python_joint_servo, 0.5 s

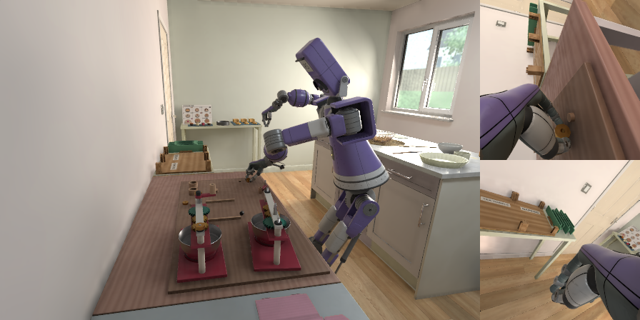R joints 85 107 -58 114 75 -67 44, 374 -519 274, 0 0 -100, 86 -50 0, 0, tips 15 42 124, 23 51 126, 6 51 125, -10 41 60. L joints 93 1 -117 97 16 -87 57, 468 -72 28, 50 50 -70, -71 70 0, 9, tips 15 -31 124, 15 -66 125, 6 -43 68, -10 -40 59. Torso joints 486. Base. Camera 390 1323 542, 9 -96 -28, -100 -9 0
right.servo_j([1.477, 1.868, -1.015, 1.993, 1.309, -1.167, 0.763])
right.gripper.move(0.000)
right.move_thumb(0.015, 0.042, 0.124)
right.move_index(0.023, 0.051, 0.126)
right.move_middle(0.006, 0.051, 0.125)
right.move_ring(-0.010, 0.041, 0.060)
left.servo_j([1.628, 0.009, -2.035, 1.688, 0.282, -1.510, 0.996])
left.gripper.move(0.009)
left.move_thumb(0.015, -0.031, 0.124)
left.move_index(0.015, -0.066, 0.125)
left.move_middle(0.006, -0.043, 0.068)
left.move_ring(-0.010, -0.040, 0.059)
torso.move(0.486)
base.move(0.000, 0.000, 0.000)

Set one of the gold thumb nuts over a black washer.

right.servo_j([1.477, 1.869, -1.016, 1.992, 1.310, -1.166, 0.762])
right.move_thumb(0.015, 0.046, 0.123)
right.move_index(0.023, 0.049, 0.125)
right.move_middle(0.006, 0.049, 0.125)
left.servo_j([1.634, 0.172, -1.911, 1.760, 0.387, -1.285, 0.999])
left.gripper.move(0.000)
left.move_thumb(0.016, -0.041, 0.121)
left.move_index(0.017, -0.055, 0.122)
left.move_middle(0.006, -0.043, 0.063)
left.move_ring(-0.010, -0.042, 0.056)
